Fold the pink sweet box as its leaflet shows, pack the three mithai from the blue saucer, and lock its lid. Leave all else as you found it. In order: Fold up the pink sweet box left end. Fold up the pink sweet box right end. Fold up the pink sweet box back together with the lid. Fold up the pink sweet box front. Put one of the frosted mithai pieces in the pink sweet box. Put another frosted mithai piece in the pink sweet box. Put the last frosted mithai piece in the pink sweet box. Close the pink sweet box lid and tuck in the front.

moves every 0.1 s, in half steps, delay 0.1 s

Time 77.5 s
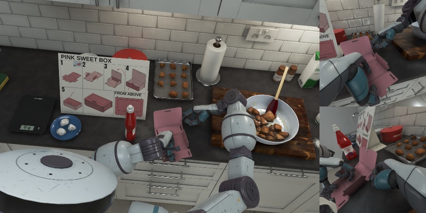C552 R557797445464574443425514565000t544596617i540637649m508550580e588758351 L534801418541591494499494400026t524474634i525409635m508446593e406798381

R509492481515484503500
R507492483512486504500i501497501
R506492485512486504500 Li498494504
R505494486509486504500i500496502
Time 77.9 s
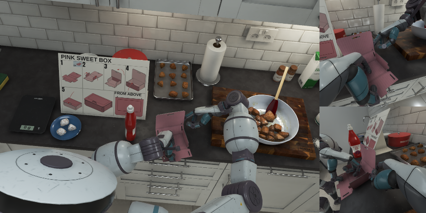C552 R559795441468579448418505558000t544596617i540638649m508550580e590758347 L534801418541591494499494400026t524474634i525409635m508446593e406797380

R505494486508488503500
R505496486
R505498486502498501500
R505500489
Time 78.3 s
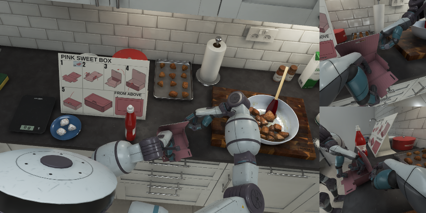C552 R560793438470581450415501553000t544596617i540636650m508550580e592759345 L534801418541591494499494400025t524474634i525410635m508446593e406797381

R503502492i501498501
R502502494i502497501 Li498494504
Ri503497501
hold
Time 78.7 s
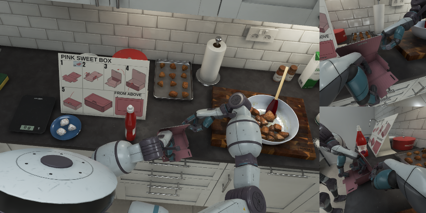C552 R561793437469581450415500553000t544596617i539638649m508550580e593759342 L534801419541591494499494400025t524474634i525411635m508446593e406797381

R501502498
Ri503496501 Li498493503
hold
R500502503i503495501 L500514500
R499502512500500500500 L500508500
R500500517i503496501 L499506504
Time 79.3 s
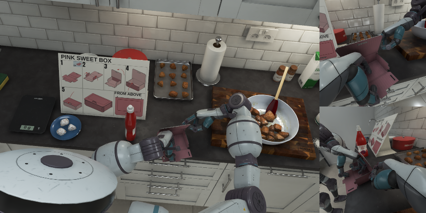C552 R561794437469581450415500553000t544596617i540637649m508550580e593759342 L534801418541591494499494400025t524474634i525410635m508446593e406797380

R500500517i502497501 L499508512
R497502520i499501500 L499508522e496492509
R497504525i498503499 L498508530e495490514
R498502530 L496510536i498495502
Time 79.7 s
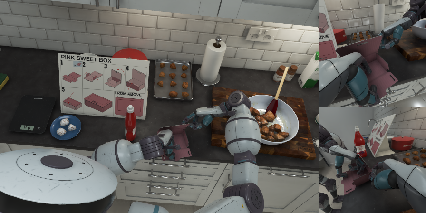C552 R560793440469581450416500554000t544596617i542633650m508550580e591758346 L534800420541591494500494400026t524474634i524409636m508446593e406797382

R496502532 L496510536
R497500528500500500500 L495510534
R499502522 L496508526i498495502
R501504513 L497508515
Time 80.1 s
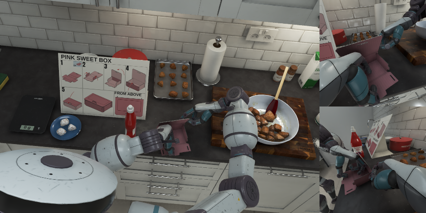C552 R560793446469581450416500553000t544596617i541636649m508550580e588757352 L533800427541591494499493400025t524474634i525410636m508446593e406795384

Li499496501
L499508504
R500502500
hold
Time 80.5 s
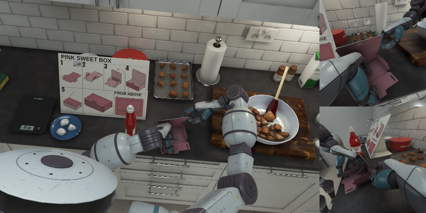C552 R560793448469581450416500554000t544596617i541636649m508550580e587756354 L533800429541591494499493400025t524474634i525410635m508446593e405795384

hold
Li499496501
hold
R500500500
hold
Li499497502
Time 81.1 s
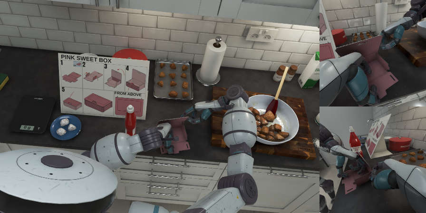C552 R560793448469581450416500554000t544596617i541636649m508550580e587756354 L533801429541591493499493400025t524474634i525410635m508446593e405795384

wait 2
R501502498500502500500
R503502500500504500500 Li499497501
R502502504 L499500502
R499500509 L501492498
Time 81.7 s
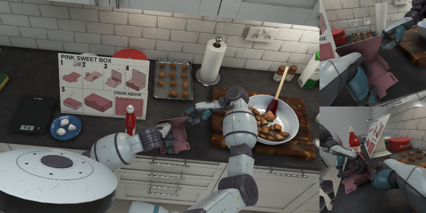C552 R560793448468581451417500555000t544596617i541636649m508550580e587757353 L533801429541591493499493400025t524474634i525410635m508446593e405795384

R499500509 L501486491i499498501
L506484482500498503500i500502500
L516490482502492511500i500503499e537488510
L527496487505486521500
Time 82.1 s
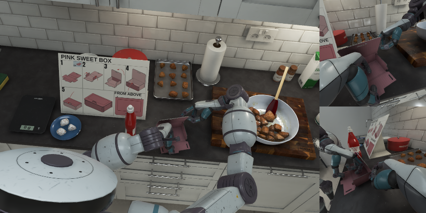C552 R560793449468581451416500555000t544596617i541636649m508550580e587756354 L533798427540591494500493400027t524474634i524408636m508446593e407794384

L532498494506484526500i500501499
R500504500 L534500495504484528500
L532498494504482528500
L530498492506484526500e575458523
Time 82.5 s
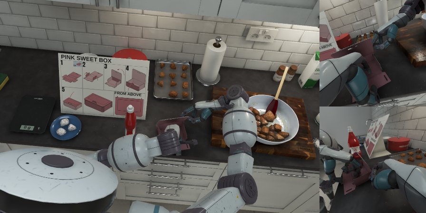C552 R560793449468581451416500555000t544596617i541636649m508550580e587756354 L539798425522597501514498401025t524474634i525410635m508446593e422790387

L524498495506488519500e552458528
L514500498503492512500e531470518
L510500497501496508500e523478512
L520496490501498506500e518448543
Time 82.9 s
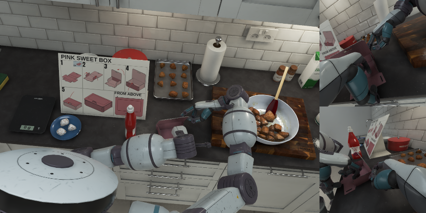C552 R560793449468581451416500555000t544596617i541636649m508550580e587756354 L543798424510599505522503403025t524474634i525410635m508446593e434782391

L525496489501500506500e514402582
L511498498501496508500e510368599
L496504509499490512500e512376578
R500502500 L498504506498490513500e526416539
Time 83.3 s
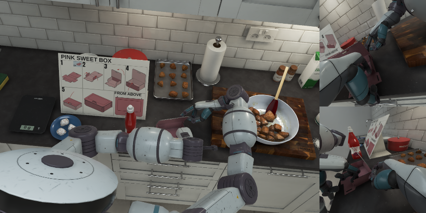C552 R560793449468581451416500555000t544596617i541636649m508550580e587756354 L546797423504600508525507403025t524474634i525410635m508446593e437764406

L507500500499492512500
hold
hold
hold
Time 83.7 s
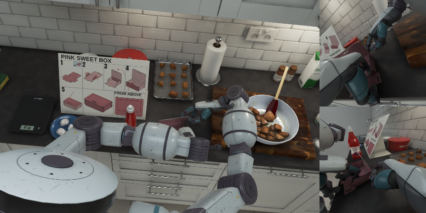C552 R560794449468581451416500555000t544596617i541636649m508550580e586756354 L546798424497600508529508405025t524474634i525410635m508446593e442753410

hold
hold
L501500498
R501498498 Le499494504
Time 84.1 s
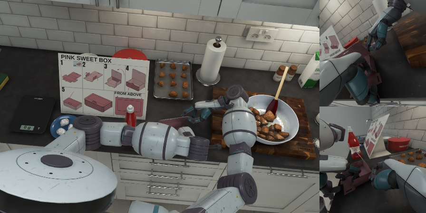C552 R560793449468581451416500555000t544596617i541636649m508550580e586756354 L546797424497600507529508405025t524474634i525410635m508446593e442753410

L500498497
hold
hold
hold
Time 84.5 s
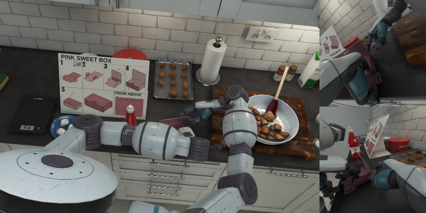C552 R560793449468581451416500555000t544596617i541636649m508550580e587756354 L546797423497600507529508405025t524474634i525410635m508446593e442752411

R500502497500502500500 L500514503e497488508
L501524506501502498500e496480512
R501502496 L499522504e497488508
R499500494 L500514503e499498502
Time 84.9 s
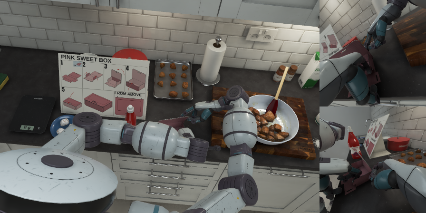C552 R560793448468581451417500556000t544596617i541636649m508550580e587757353 L546800424498600508528508404025t524474634i525410635m508446593e442750412

R500500490 L499508504e497500500
R503500490 L497508510
R504502491 L497506515
R501504491499500502500 L497506515t501499500
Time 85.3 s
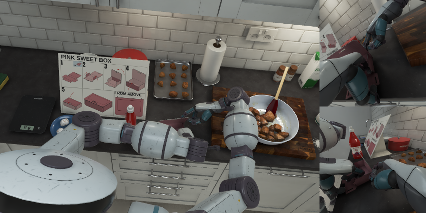C552 R560793446468581452417500556000t544596617i540637649m508550580e588757351 L546801425498600508528508404026t524474633i525410635m508446593e441749412

R502502494i500498501 L498508513
Ri500497502 L497508510
Lt501498500
Ri500494503
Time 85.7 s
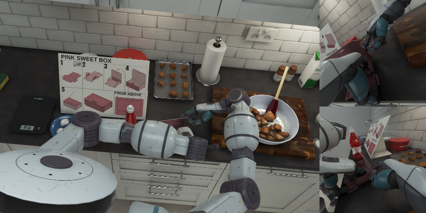C552 R560793445466581452417499556000t544596617i540642647m508550580e589758350 L546801426499600507528507404026t524474633i525410635m508446593e441749413

Ri501493503
R501504496i501492503 Lt501497500
R502504494i501492503
Ri501491503
Ri501490504
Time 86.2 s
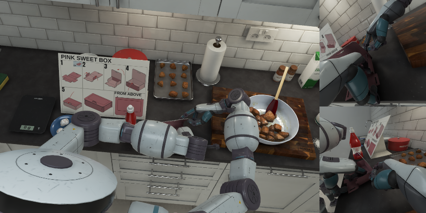C552 R560793445466581452418499557000t544596617i540641648m508550580e589758349 L546801426499600507528507404026t524474633i525410635m508446593e441749413

Ri501489504
Ri501488504 Lt501496500
L497506508
Ri501488504 L497502508e501490506
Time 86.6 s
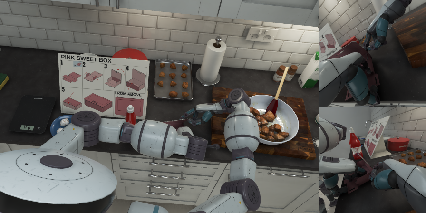C552 R560793445466581452418499557000t544596617i540639649m508550580e589758349 L546801426499600507528507404026t524475633i525410635m508446593e441749413

Ri501488504 L497496508e502478511
Ri501488504 L499490509t501495499e501472513
Ri501487504 L497484510e501472513
L496480512t501493498e500476510
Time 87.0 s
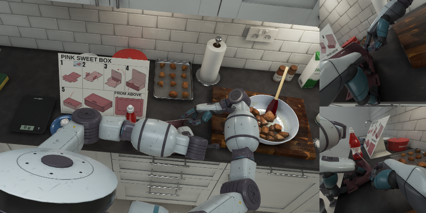C552 R560793445465581452418499557000t544596617i540638649m508550580e589758349 L546800427499600508528508404027t524476635i525410635m508446593e441746415

Ri501487504 L495480514t501493497
L497480518t500492497
L495482521t500492497
L494486525499498502500
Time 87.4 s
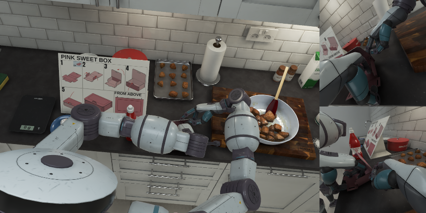C552 R560793445465581452418499557000t544596617i540636649m508550580e589758349 L546796428499600508528508404027t524475634i525410635m508446593e441742416

Ri501488504 L493488527
L493494527t500493499e493480510
L493498527e493474512
L494502525e493474512
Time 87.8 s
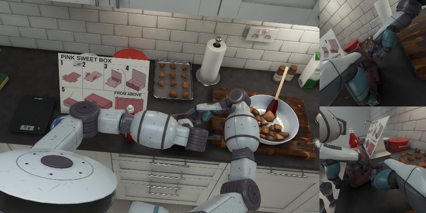C552 R560793445465581452418499558000t544596617i540636650m508550580e589758349 L545792432498600507528507404023t525472631i525410635m508446593e440739418

L495506521t500498501e495480511
R502500494i501493502 L495500521e494484508
R501502491i501494502 L495500521t501497501e492492504
R501502488i502493502 L494502518t501497500
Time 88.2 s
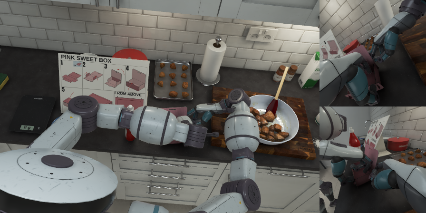C552 R560793445466581452418499557000t544596617i539633651m508550580e589758349 L544792435498600507528508404023t524472633i525410635m508446593e439734420

R501504488 L494504518i500501500
R501504488i505491503
hold
Ri506488504 Lt502495499i500499500
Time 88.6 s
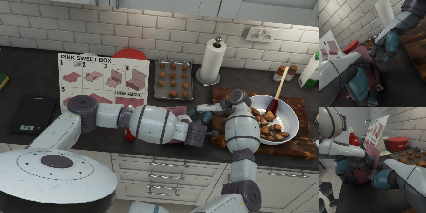C552 R560793444466581452419500558000t544596617i537638649m508550580e590758348 L544791437498600508528508404025t523474634i525412635m508446593e439733420

Li500498500
R499504494i506487504
R498504503i507487504 L496502512
R496504512i507486504 L496498509i500498500
R494502518i506487504 L498492503t502494498i500498500
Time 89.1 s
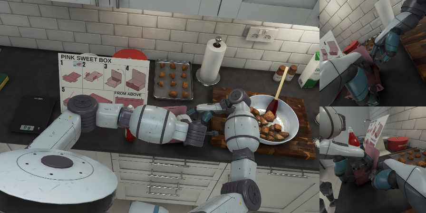C552 R560793445466581452419500558000t544596617i540636650m508550580e589758349 L544791437498600508528508404025t524474634i525411635m508446593e438733420

R496500519 L500486497
R496500519i502493502 L502482484
R496502519i502495501 L503482472500502500500
R498500513i498505499 L498480472502512504500t500501500i500501500
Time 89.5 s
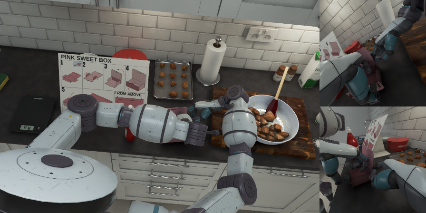C552 R559793450467580451417500556000t544596617i545625653m508550580e586757354 L544788435498600508528508404021t525469632i525409635m508446593e439733420

Ri496510497 L491478479504524508500t499504501e485470514
Ri496510497 L487476483506530509500e477462518
L485476484507530508500t499503501e475466517
Ri499502499 L485476484507530508500e474468516
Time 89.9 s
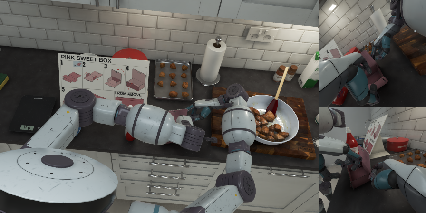C552 R559793451467581451417500556000t544596617i541635650m508550580e585756356 L542783430495599513510513401023t525472633i525410635m508446593e436728422

L486478485506530509500e475468514
L489482487504524508500e479474512
L493488490502516504500
L495494496500508503500
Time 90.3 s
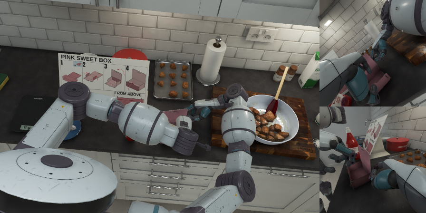C552 R559793451467581451417500556000t544596617i540636649m508550580e585756356 L539779427492598518490517402024t524473633i525410635m508446593e432721425

hold
hold
hold
Lt500501501i500499502
Lt500507510i498491512
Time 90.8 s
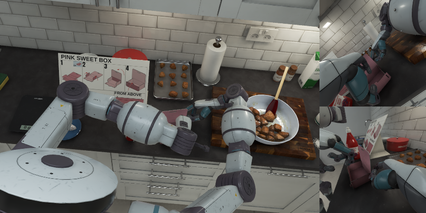C552 R559793451467581451417500556000t544596617i540636649m508550580e585756356 L539778427492598519487517402024t524473633i525410635m508446593e430720426

Lt501519518i497476518
Lt499532517i497469514
Lt500532508i499476505
Lt497519500
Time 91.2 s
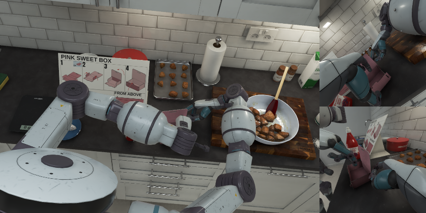C552 R559793451467581451417500556000t544596617i540636649m508550580e585756356 L539778427492598518487517402059t525494652i521384654m508446593e430720426

Lt497508498i500495499
Li500496499
hold
hold
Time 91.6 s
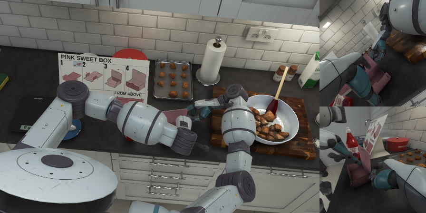C552 R559793451467581451417500556000t544596617i540636649m508550580e585756356 L539778427492598518487517402084t522514652i521372653m508446593e430720426

hold
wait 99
L487480501502504501500t500499500i500507502
L473458503500508503500t500496501i500511502
L456434505502510504500t500493501i500512501e455452517
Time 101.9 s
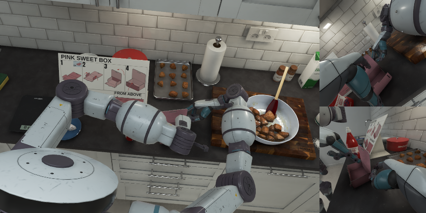C552 R559794451467581451417500556000t544596617i540636649m508550580e585756356 L537775427491598519485518403082t521513652i521375654m508446593e429719426

L445420507502512507500t500491501i500510500e447440518
L442414508504514508500t500490501i500509500e443438518
L444416506504514508500t500490500i500510500e441440514
L445414507501514508500t500489500i500511500e440440511
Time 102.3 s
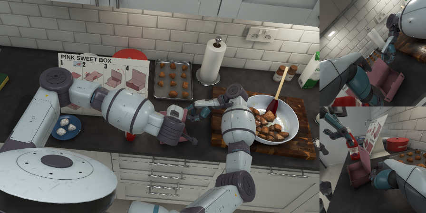C552 R559793451467581451417500556000t544596617i540636649m508550580e585756356 L526758429489597523475520405063t522502653i521389655m508446593e418708430

L442412508501512508500t500489500i500511500e439414505
R498502499 L440418508503512510500t500489500i500510500e432400502
L437418508504514508500t500489500i500505500e426412496
L425438507503518510500t500490500i500505500e410446494
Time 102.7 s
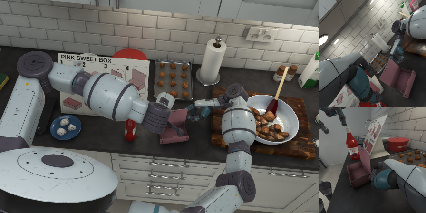C552 R559793451467581451417500556000t544596617i540636649m508550580e585756356 L513740430486595527464521409042t522488653i521403655m508446593e404690431

L411458510503520512500t500502500i500501500e394466492
L402478512505522514500t500496499i501509499m500500499e381478487
L398492515506524512500t500499500i500501500m500499500e372488478
L399498513506524512500t500495500i499500500m500500501e370494472
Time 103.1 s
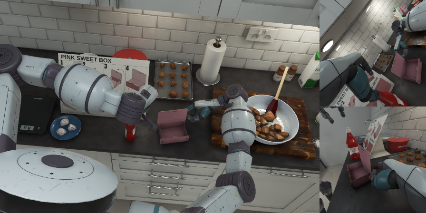C552 R559793451467581451417500556000t544596617i540636649m508550580e585756356 L494732432483593533448520417034t521482653i522409654m509446592e382681429

L399502510505524514500i500501500m500500501e370518467
L399506510505524514500t501489499i502511499m500500497e369528459
L399510513505524511500t500499500i500499500m500500499e367520445
L404522516505522511500t500501500m500500501e372518438
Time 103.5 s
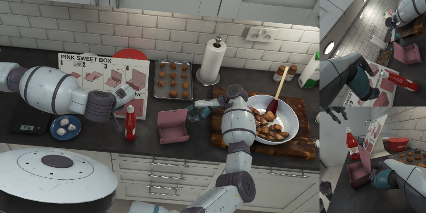C552 R559793451467581451417500556000t544596617i540636649m508550580e585756356 L471732435482589541432519429024t522474653i523414654m509445591e354684421

L407538519505522511500e381528433
L411552520505522511500t500501500e389536429
L417558519505520511500e399538428
L420560521505518511500e405536426
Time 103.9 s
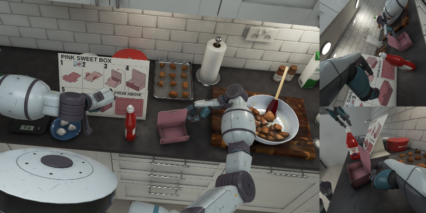C552 R559793451467581451417500556000t544596617i540636649m508550580e585756356 L451741439481586548420515442030t522477653i522407654m509446593e328689407

L420562521503520510500e413532419
L420562521504520508500e416528414
L419564520506520509500e426526414
L419562520506520509500
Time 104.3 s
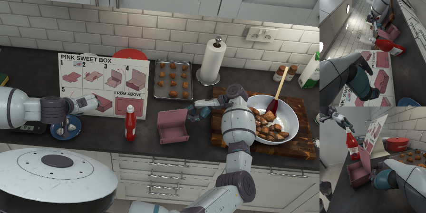C552 R559793451467581451417500556000t544596617i540636649m508550580e585756356 L434755444482583554411510455030t522477653i522407654m509446593e309697390

L420560521504520508500
L420564521503518510500
L423560521506518509500
L433552518504516508500
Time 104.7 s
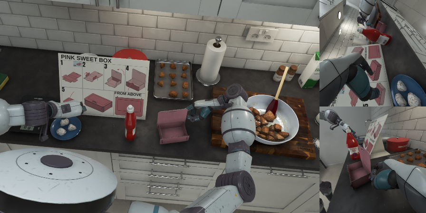C552 R559793451467581451417500556000t544596617i540636649m508550580e585756356 L418766448484580558406505467030t522477653i522407654m509446593e296701372

L445542514502514507500
L460530511502510504500
L472522507500506503500
L488512503
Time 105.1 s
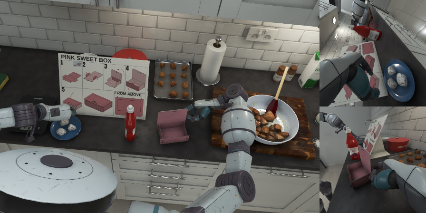C552 R559793451467581451417500556000t544596617i540636649m508550580e585756356 L405776451487577562402501478030t522477653i522407654m509446593e291703361

hold
L500500500500500500500
hold
L500502500
L499518502
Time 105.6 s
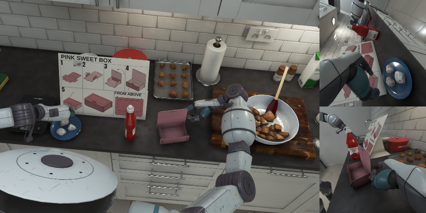C552 R559793451467581451417500556000t544596617i540636649m508550580e585756356 L404777451487577562402501479030t522477653i522407654m509446593e290703360

L498536503502498501500
L498556503
L500566503e511510523
L500558500e512508521
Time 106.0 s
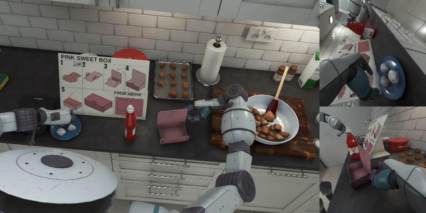C552 R559793451467581451417500556000t544596617i540636649m508550580e585756356 L404786452486577563402500478030t522477653i522407654m509446593e291705362

L499540502e508508513
L501528498e507508510
L503522500e504510508
L503514500
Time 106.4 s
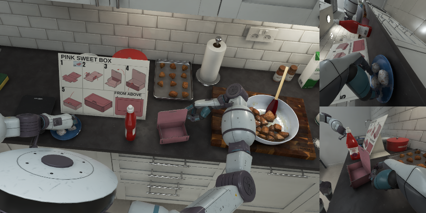C552 R559793451467581451417500556000t544596617i540636649m508550580e585756356 L404795452486576563402500478030t522477653i522407654m509446593e293706366

hold
Lt501499500
hold
L499504502t502499500
L499502502
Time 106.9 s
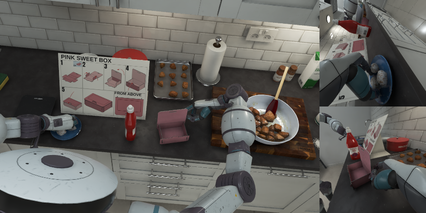C552 R559793451467581451417500556000t544596617i540636649m508550580e585756356 L404795452486576563402501478031t520478653i522407654m509446593e293707366

L499498502
Lt502498501
hold
hold
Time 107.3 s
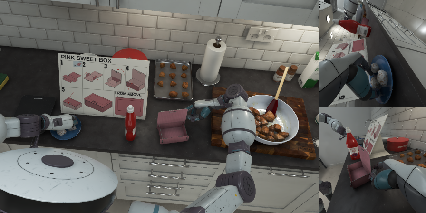C552 R559793451467581451417500556000t544596617i540636649m508550580e585756356 L404795452486576563402500478030t521477654i522407654m509446593e293707366

Lt501497500i500501500
Lt500497499
Lt500493499i500505500m500500497
Lt501492499i501506500m500501496
Lt500495499m500501496
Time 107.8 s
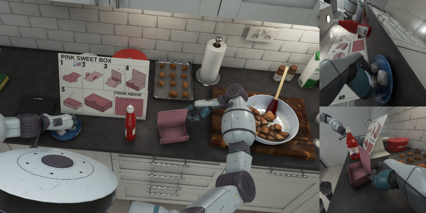C552 R559793451467581451417500556000t544596617i540636649m508550580e585756356 L404795452486576563402500478025t521473653i522409654m509446592e293707366

Lt501494499i501505499m500500496
L500502500501502498500t500495499i500505499m500500496
Lt500497500i500504500m500500496
L500498500t500499500i500501500m500500496
